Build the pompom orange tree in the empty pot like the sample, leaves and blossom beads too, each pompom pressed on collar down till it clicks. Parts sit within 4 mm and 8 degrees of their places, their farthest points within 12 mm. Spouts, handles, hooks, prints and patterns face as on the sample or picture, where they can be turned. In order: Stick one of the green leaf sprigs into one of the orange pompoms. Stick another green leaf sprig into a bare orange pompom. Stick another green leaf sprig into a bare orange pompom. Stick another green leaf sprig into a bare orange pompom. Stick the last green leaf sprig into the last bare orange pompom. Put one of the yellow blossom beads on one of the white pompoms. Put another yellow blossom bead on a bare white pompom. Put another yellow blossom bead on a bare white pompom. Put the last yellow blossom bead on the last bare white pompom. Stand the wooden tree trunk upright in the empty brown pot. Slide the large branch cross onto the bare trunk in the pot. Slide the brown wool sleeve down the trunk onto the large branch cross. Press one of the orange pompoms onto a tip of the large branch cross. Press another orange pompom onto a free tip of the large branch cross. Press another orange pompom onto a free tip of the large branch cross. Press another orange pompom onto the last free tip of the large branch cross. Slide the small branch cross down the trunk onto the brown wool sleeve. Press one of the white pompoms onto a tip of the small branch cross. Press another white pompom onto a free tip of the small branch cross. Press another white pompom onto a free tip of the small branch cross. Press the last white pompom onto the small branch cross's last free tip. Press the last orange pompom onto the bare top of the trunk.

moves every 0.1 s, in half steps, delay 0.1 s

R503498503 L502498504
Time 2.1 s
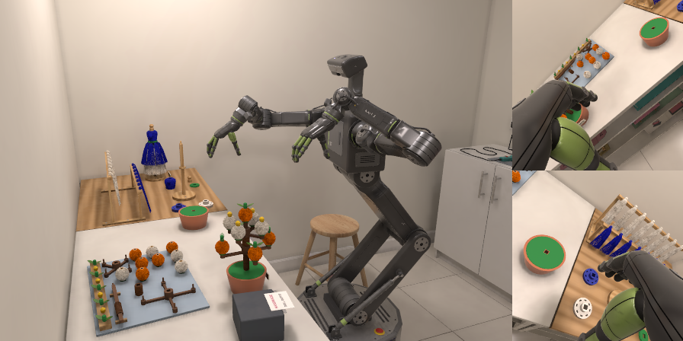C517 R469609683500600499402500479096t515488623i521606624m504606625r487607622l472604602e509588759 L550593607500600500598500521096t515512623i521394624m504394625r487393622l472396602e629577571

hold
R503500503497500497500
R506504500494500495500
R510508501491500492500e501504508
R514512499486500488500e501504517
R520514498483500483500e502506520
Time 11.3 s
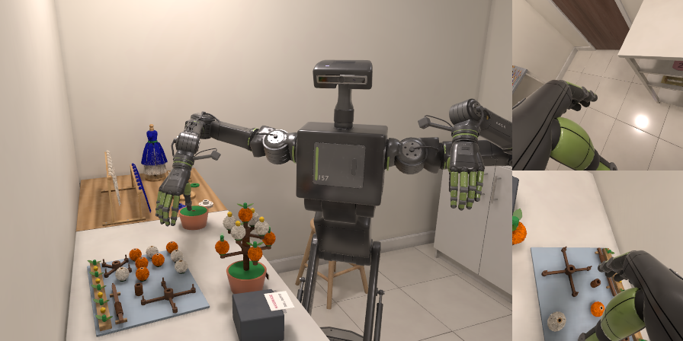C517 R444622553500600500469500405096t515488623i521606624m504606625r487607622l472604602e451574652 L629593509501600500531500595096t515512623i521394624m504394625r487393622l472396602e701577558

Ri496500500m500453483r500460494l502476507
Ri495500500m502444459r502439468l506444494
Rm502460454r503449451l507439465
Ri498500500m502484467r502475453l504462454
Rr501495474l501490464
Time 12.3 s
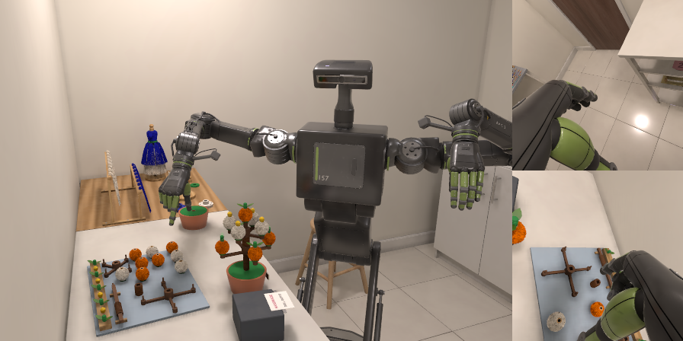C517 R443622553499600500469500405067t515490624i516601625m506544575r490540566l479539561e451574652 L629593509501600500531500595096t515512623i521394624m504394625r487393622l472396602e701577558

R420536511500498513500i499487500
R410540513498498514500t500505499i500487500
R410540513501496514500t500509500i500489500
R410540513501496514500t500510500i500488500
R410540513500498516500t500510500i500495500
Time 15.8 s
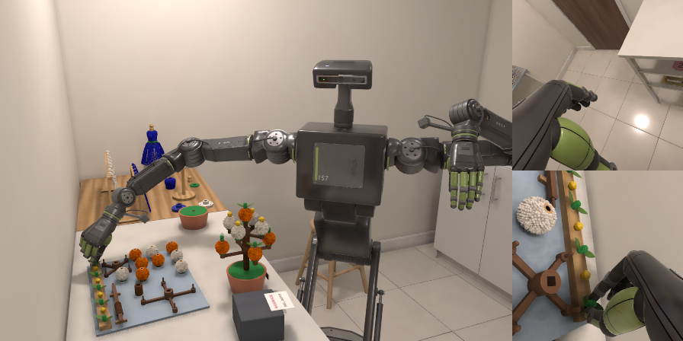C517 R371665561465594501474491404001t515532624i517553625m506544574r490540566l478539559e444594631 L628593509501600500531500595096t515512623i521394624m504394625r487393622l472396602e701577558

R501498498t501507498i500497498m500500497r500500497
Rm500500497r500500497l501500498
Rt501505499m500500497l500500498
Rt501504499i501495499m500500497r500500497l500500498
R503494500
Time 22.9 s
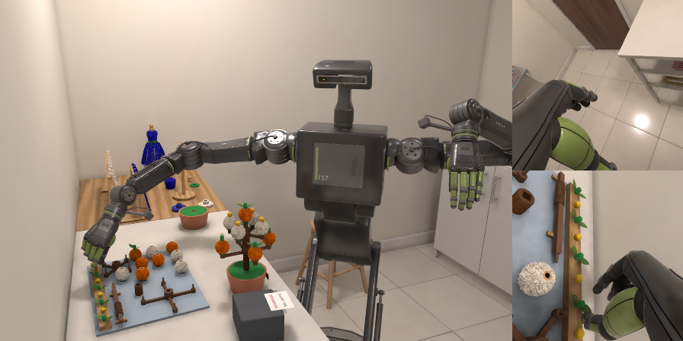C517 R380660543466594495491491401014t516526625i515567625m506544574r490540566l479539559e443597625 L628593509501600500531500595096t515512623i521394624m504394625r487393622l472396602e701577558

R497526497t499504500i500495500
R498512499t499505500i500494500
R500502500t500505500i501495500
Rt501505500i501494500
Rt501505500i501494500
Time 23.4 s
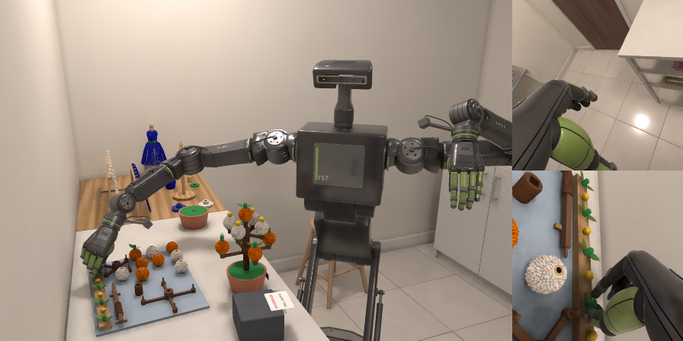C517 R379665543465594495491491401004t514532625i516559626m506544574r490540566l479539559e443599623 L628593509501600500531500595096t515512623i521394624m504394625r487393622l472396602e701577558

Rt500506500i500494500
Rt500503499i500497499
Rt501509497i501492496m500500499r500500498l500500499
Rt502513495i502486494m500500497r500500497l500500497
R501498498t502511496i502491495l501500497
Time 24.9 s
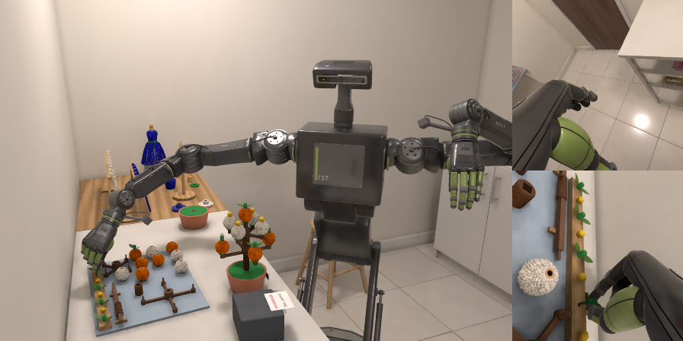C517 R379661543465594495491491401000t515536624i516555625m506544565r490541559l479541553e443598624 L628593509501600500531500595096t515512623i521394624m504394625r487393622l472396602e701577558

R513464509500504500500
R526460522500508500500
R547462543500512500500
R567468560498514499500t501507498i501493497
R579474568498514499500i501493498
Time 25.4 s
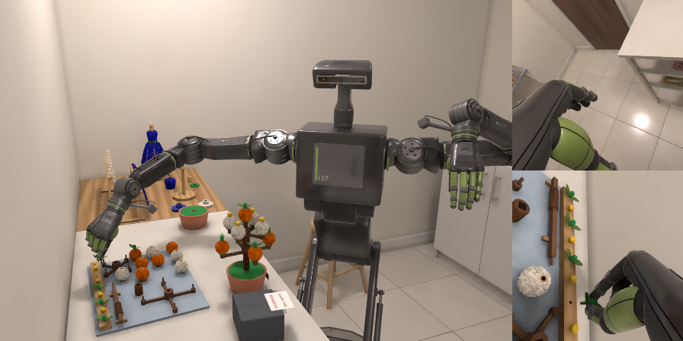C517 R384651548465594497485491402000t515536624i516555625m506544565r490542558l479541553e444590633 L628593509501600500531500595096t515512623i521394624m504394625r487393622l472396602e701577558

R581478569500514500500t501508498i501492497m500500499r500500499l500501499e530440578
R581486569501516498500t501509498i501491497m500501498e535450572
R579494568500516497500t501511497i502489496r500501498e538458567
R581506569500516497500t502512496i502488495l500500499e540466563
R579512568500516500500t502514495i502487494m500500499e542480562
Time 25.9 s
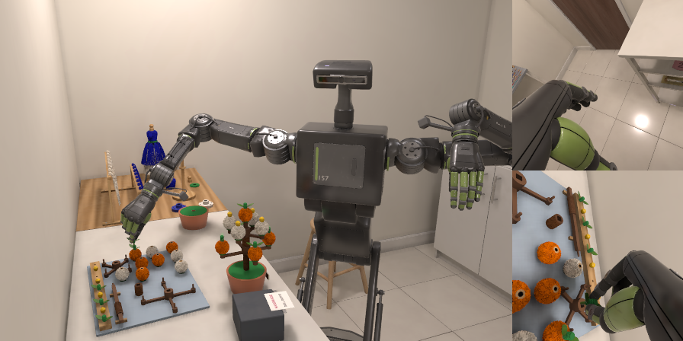C517 R405647566464593501472490405000t515536624i516555625m506545564r490542557l478542552e452575654 L629593509501600500531500595096t515512623i521394624m504394625r487393622l472396602e701576558

R578520566501516498500i502487495
R575524564501516498500
R564522555501514498500t502513496
R550516540500510500500
R527510521
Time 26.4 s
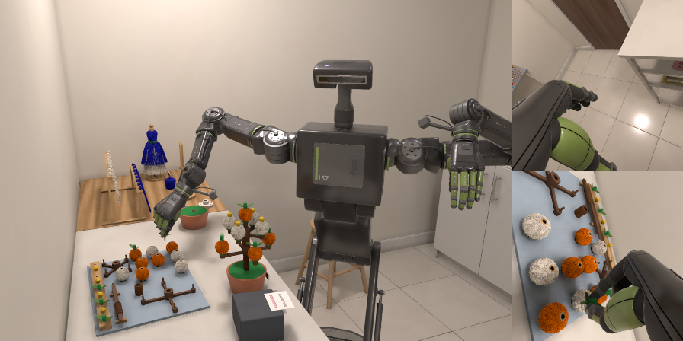C517 R425652584465593506458490410000t515537624i516554625m506545563r490543556l478541551e463573669 L629593509500600500531500595096t515512623i521394624m504394625r487393622l472396602e701576558

R508504506t502508498i502491497
R500500500501500498500t501507498i501492497
Rt501505498i501495498
R500500497m500500501r500500501l501500501
R498506496507500501500r500499501
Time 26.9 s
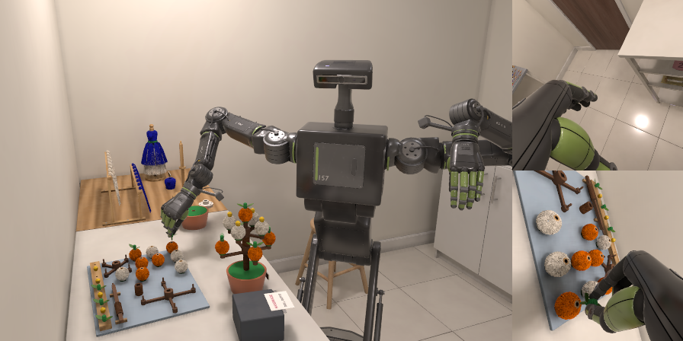C517 R429653587465593507456490411000t515536624i516555625m506545563r490543556l478541551e465573671 L629593509501600500531500595096t515512623i521394624m504394625r487393622l472396602e701576558

R498510496512500502500m500499502
R498512496509500502500
R498512499
R498514499
R501514498
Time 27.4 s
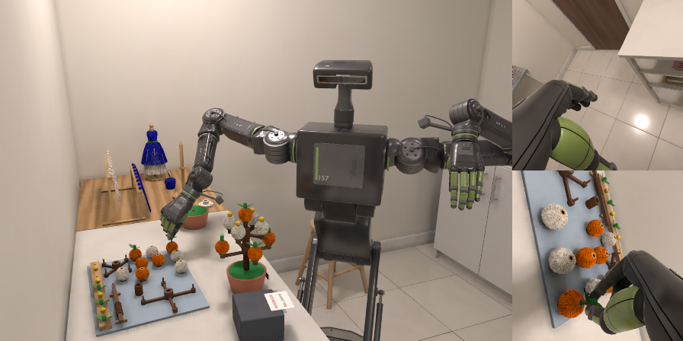C517 R428656587464593512456495410000t515536624i516555625m506544565r490542557l479541552e463573668 L629593509501600500531500595096t515512623i521394624m504394625r487393622l472396602e701576558

R501514498
R500516500t502507498i501493497
R498514499t502508498i501491497m500501499
Rt502510497i501490496r500501499
R500504500t503511497i502489497m500501498l500500499
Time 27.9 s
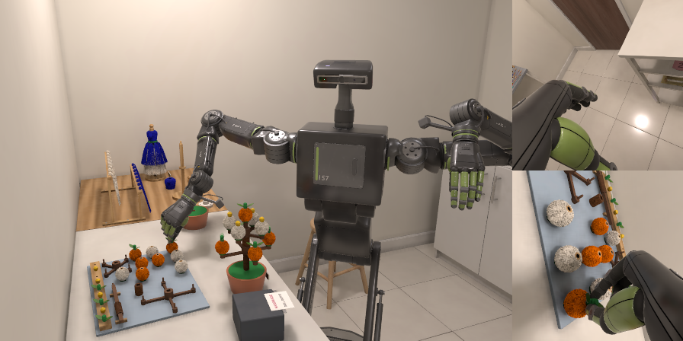C517 R428659587464592512456494410000t514536624i516555625m506545565r490542557l479541552e461575667 L629593509500600500531500595096t515512623i521394624m504394625r487393622l472396602e701576558

Rt503513496i502488495
Rt503510497i502490496
R498502499t501504499i501496498m500500501
R500498497t500499500i500501500l500500501
Rt499497500i499503500
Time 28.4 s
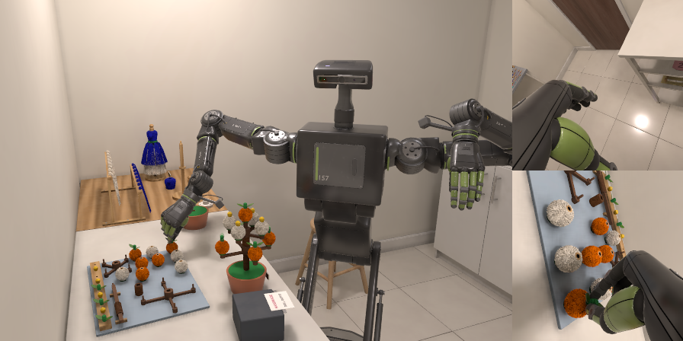C517 R428659587464592512456494410000t514536624i517555625m507545564r490543556l478541551e461575667 L629593509500600500531500595096t515512623i521394624m504394625r487393622l472396602e701576558

R500496497t500495500i499505500
R505480491t501486500i499515500m500500502r500499502l500500502
R506462481t501488500m500497505r500497504l501498505
R487464457t501492500m500499504r500499505l500499504
R460478429r500499503e461522459
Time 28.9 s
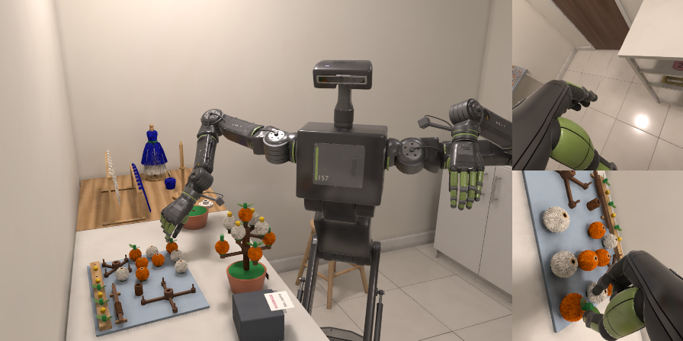C517 R428654584464593512456495410018t515523624i515569625m507544567r490541559l478540555e460574666 L629593509500600500531500595096t515512623i521394624m504394625r487393622l472396602e701576558

R446488415498500499500m500500506r500500502l500500502
R441488412r500500502
R441492415r500500502
R444492415497500500500r500500502l501500502
R445494416r500500502
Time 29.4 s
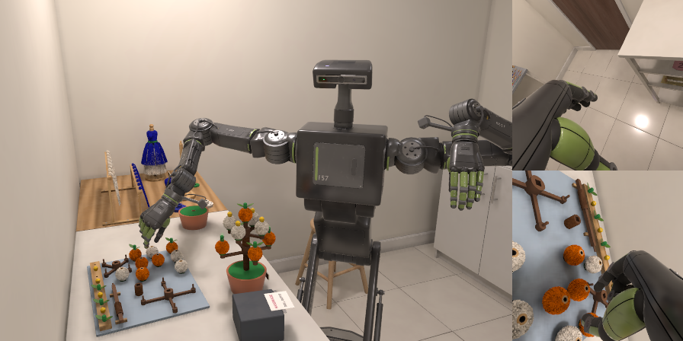C517 R414651562465593511456495410020t515522624i515571625m507543574r490541563l478540558e448583648 L628593509501600500531500595096t515512623i521394624m504394625r487393622l472396602e701577558

R445498416497500500500r500500502
R444502415497500500500l500499501
R444504415r500499501
R444506418496500502500
R445506419
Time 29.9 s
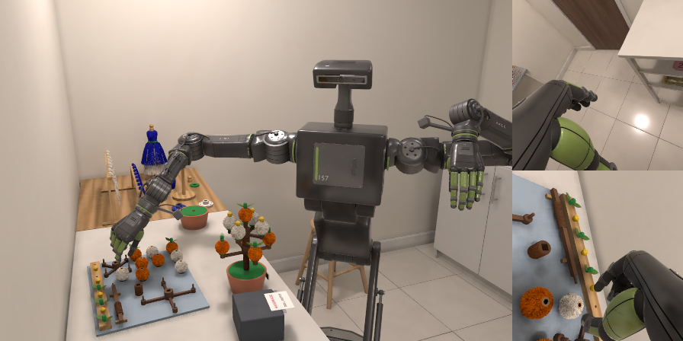C517 R400652541466594510456494410020t515522624i515571625m507543574r490541565l478539560e443590630 L628593509501600500531500595096t515512623i521394624m504394625r487393622l472396602e701577558

R455506433
R465504449499500502500e501510440
R479500472
hold
hold
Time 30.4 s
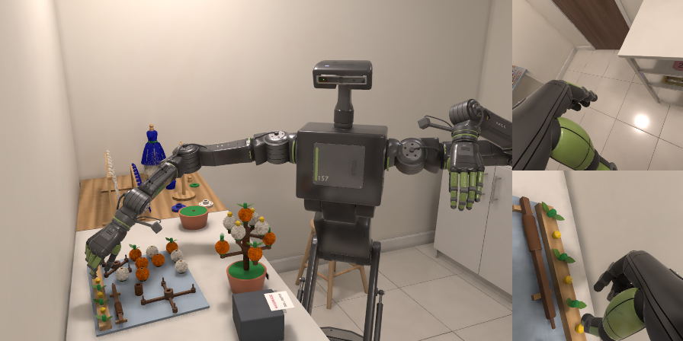C517 R389654525467594508456492411020t515522624i515571625m507543574r490540566l478539560e443595612 L628593509501600500531500595096t515512623i521394624m504394625r487393622l472396602e701576559

hold
hold
hold
R497514500t500504500i500496500
R493530499
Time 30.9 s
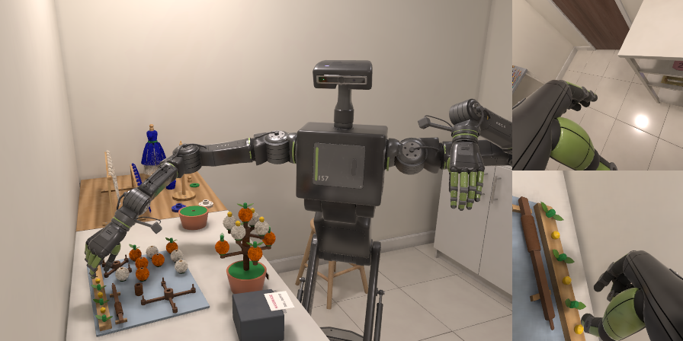C517 R389654525466594508456492411020t515522624i515571625m507543574r490540566l478539560e443595612 L628593509501600500531500595096t515512623i521394624m504394625r487393622l472396602e701576559

R491536498499500502500
R493534499t500503500i500496500
R494530500t500503500
R496524502i500496500
R499512502t500503500i500496500
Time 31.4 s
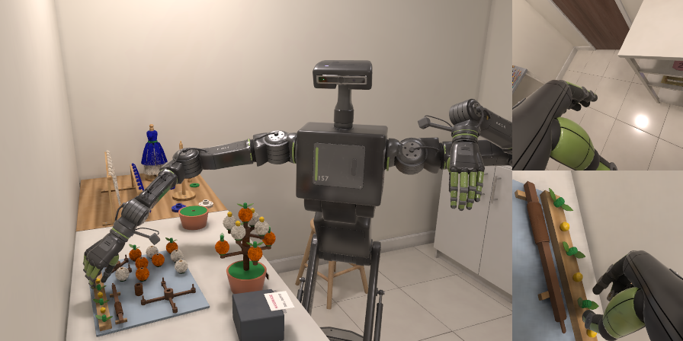C517 R387663525466594508456491411012t515527624i515566625m507543574r490540566l478539560e443598610 L628593509501600500531500595096t515512623i521394624m504394625r487393622l472396602e701576559

Rt500503500i500496500
R502498501t500503500i500496500
Rt500503500i500496500
Rt500503500i501496500
Rt500503500i501496500
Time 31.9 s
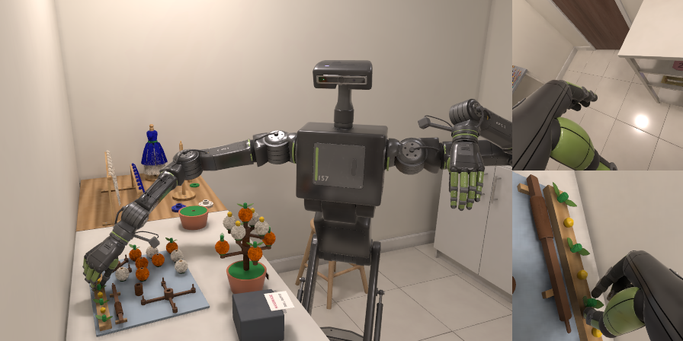C517 R387665525466594508456491411005t515531624i516560625m507543574r490540566l478539560e443599609 L628593509501600500531500595096t515512623i521394624m504394625r487393622l472396602e701576559

Rt500498500i501496500
Ri500496500
R500498500i500495500
Ri500495500
Rt500503500i500497499
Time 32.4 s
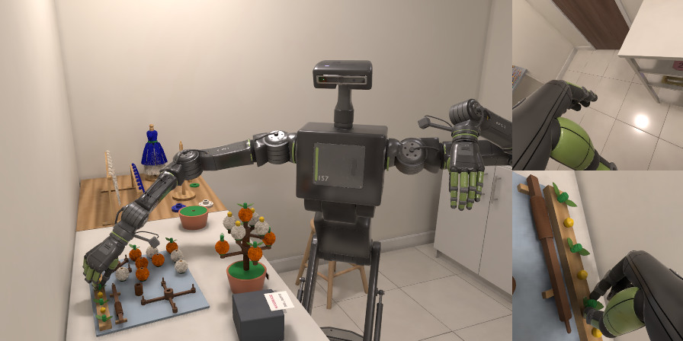C517 R387665525466594508456491411003t515531624i516555626m507543574r490540566l478539560e443599609 L628593509501600500531500595096t515512623i521394624m504394625r487393622l472396602e701576559

Rt501509498i502493496m500500498r500501498l501500498
Rt501514496i502488494m500500497r500500497
Rt501514496i502488494m500500497l501501497
R502496501t501514496i502487495m500500497r500500497
R502494501m500500497r500500497l501500497
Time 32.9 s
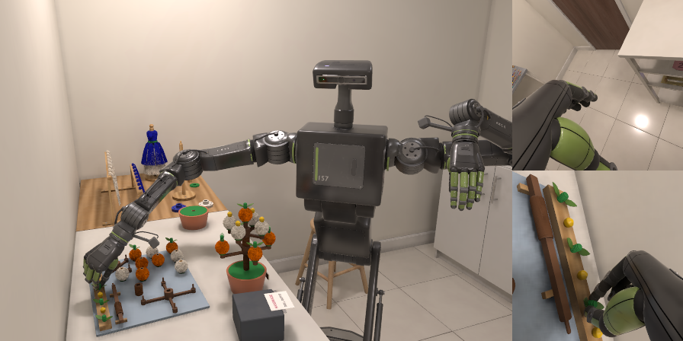C517 R387665525466594508456491411000t515533624i517552625m507543571r490540563l479539558e443599609 L628593509501600500531500595096t515512623i521394624m504394625r487393622l472396602e701576559

R502490501m500500497r500500497l500500498
R502486501m500500497r500500497l500500498
R502484501m500500497r500501497l500500498
R502480501
R500474500m500500497r500501498l500501498
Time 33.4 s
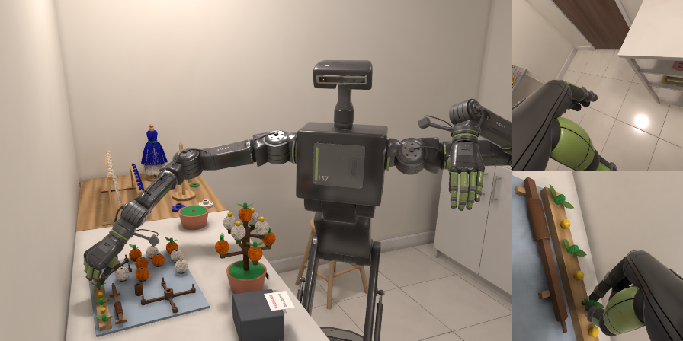C517 R387662525466594508456491411000t515534624i517552625m507544566r490541558l479540554e443598610 L628593509501600500531500595096t515512623i521394624m504394625r487393622l472396602e701576559

R500470500
R503468503
R510464513m500501498r499501499l500501499
R519464527
R534470553
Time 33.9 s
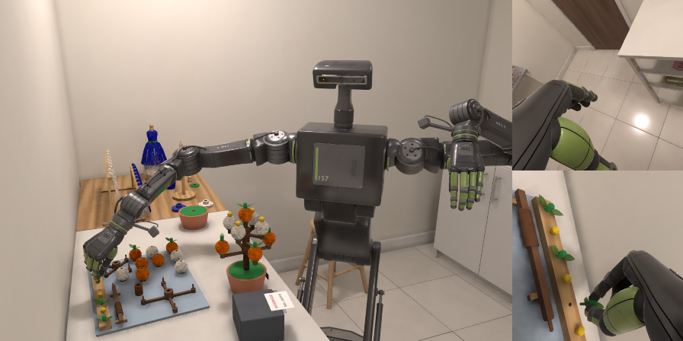C517 R388654526465593508456491411000t515534624i517552625m507544563r490542557l478541552e442595615 L628593509501600500531500595096t515512623i521394624m504394625r487393622l472396602e701576559

R547478574
R554486585
R555494586
R555504584
R553510580500500497500
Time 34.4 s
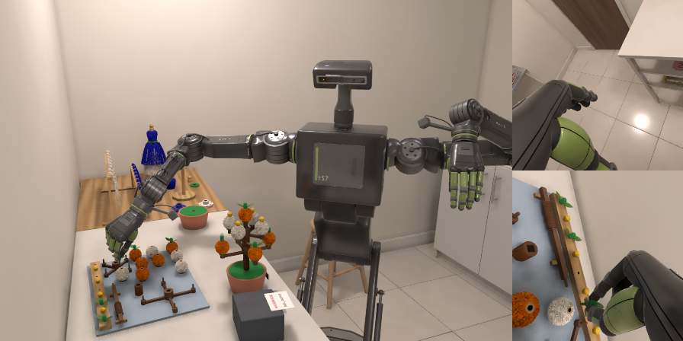C517 R400651547465593507456490411000t515534624i517552625m507545563r490542556l478541551e445587638 L628593509501600500531500595096t515512623i521394624m504394625r487393622l472396602e701576559

R544512566
R534510550
R519506527
hold
hold
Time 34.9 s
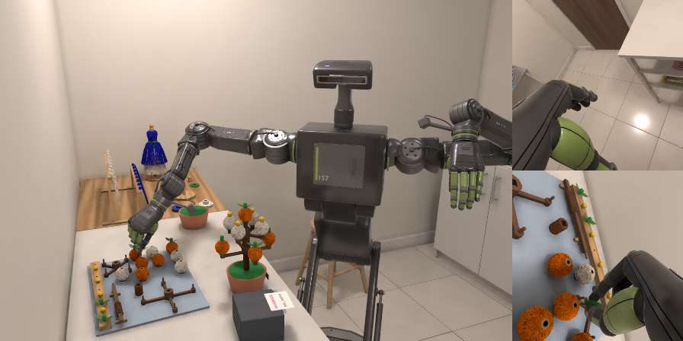C517 R409653560465594507456490411000t515534624i517552625m507545563r490542556l478541551e449582648 L629593509501600500531500595096t515512623i521394624m504394625r487393622l472396602e701576559

hold
hold
hold
R501504496509502505500
R501512493515502510500
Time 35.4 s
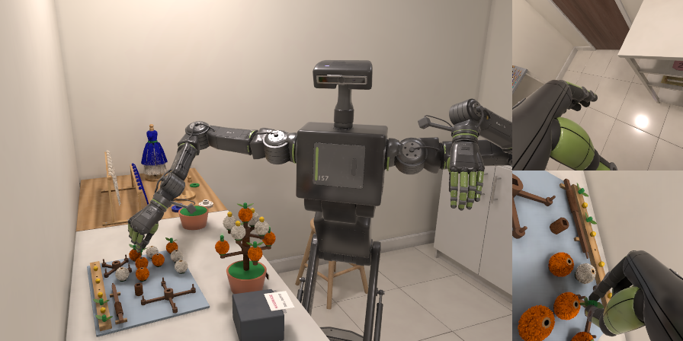C517 R409653560465593508456491411000t515534624i517552625m507545563r490542556l478541551e449582648 L628593509501600500531500595096t515512623i521394624m504394625r487393622l472396602e701576559

R501514493512500508500
R500514497t502513496r500501499
R500514500
R502514501
R502514501
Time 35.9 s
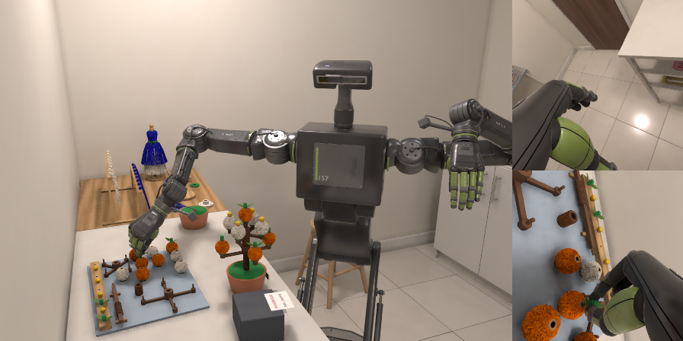C517 R409657559461591515456495411000t515535624i517552625m507545563r490543556l478541551e447584644 L628593509501600500531500595096t515512623i521394624m504394625r487393622l472396602e701576559

R500516500
hold
R500506500
hold
hold
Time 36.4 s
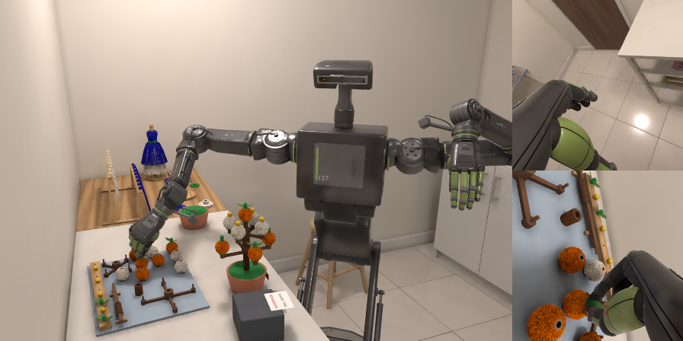C517 R409659559461591514456495410000t514535624i517552625m507545563r490543556l478541551e447585643 L629593509500600500531500595096t515512623i521394624m504394625r487393622l472396602e701576559

R500502500t502506499i501494498
R498498499t500499500i500499500
R498498499500502500500t500498500i500502500
R500496497t500496500i500504500
R508478491t501490500i499514499m500500502r500499502l500499502
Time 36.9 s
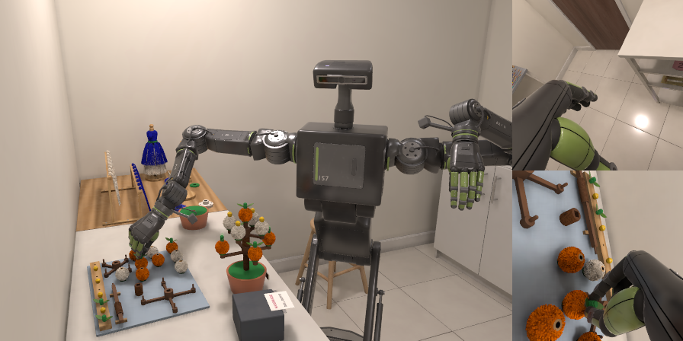C517 R409659559462591515455495411002t514532624i516554626m507545563r490543556l478541551e447585643 L629593509500600500531500595096t515512623i521394624m504394625r487393622l472396602e701576559

R512458476500498500500t501486500i499520499m500497504r500498506l500499504
R501460446498494499500t501492500i499514500m500499507r500498506l500499503
R485474416497490497500t500498500m500500506r500498504l501499505
R474484401497488497500m500500506r500500504
R471490399496488499500i500499500m499500505l501499504e484526423
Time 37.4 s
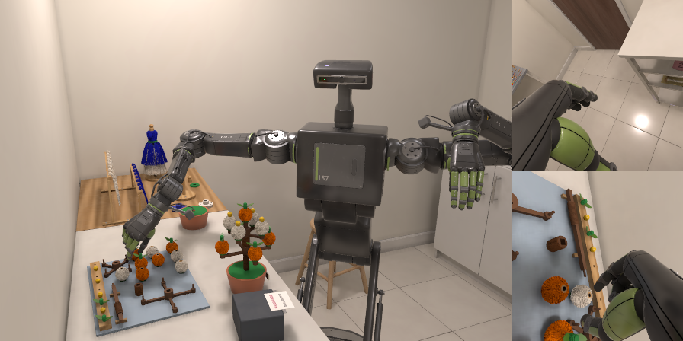C517 R408651545462592512459495409021t515522624i515572625m507543570r490540562l478540556e445588637 L629593509501600500531500595096t515512623i521394624m504394625r487393622l472396602e701576559

R472494400494490498500r500501503l500500502e489520417
R474498401494490498500r500500502
R474506404496490499500l500500501
R474510407496490499500
R480510422496490499500
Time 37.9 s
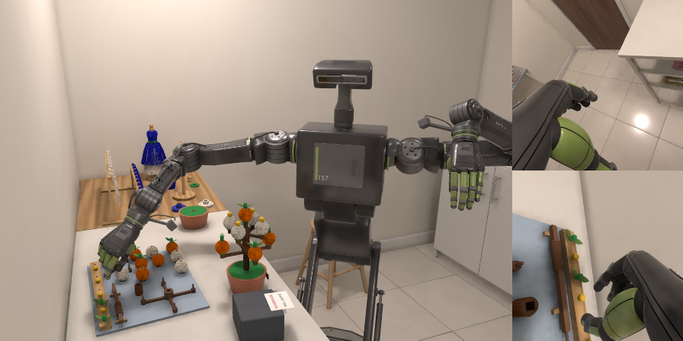C517 R400652518464593505468493405020t515522624i515571625m506543574r490540566l478539560e442594614 L628593509501600500531500595096t515512623i521394624m504394625r487393622l472396602e701577558

R484506442496492499500
R491502471
hold
R500498503
hold
